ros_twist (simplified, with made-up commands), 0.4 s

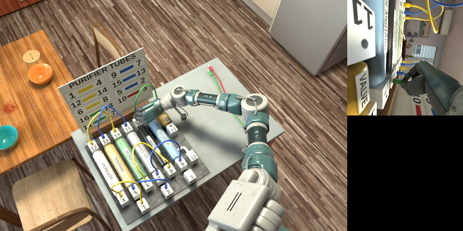R 622 -332 888, 84 15 -53, -4 98 21, 0, tips 15 42 123, 17 52 126, 7 45 63, -10 42 57, -22 41 51. Base. Camera 131 190 2092, 25 -43 -87, -87 -49 -1

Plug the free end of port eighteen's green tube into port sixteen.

twist: {linear: {x: 0.003, y: -0.002, z: 0.029}, angular: {x: 0.00, y: 0.00, z: 0.00}}
gripper: {position: 0.000}
thumb: {thumb_x: 0.000, thumb_y: 0.000, thumb_z: 0.000}
index: {index_x: 0.000, index_y: 0.000, index_z: 0.000}
middle: {middle_x: 0.000, middle_y: 0.000, middle_z: 0.000}
ring: {ring_x: 0.001, ring_y: 0.003, ring_z: -0.003}
little: {little_x: 0.000, little_y: 0.000, little_z: 0.000}
cmd_vel: {linear: {x: 0.000, y: 0.000}, angular: {z: 0.000}}
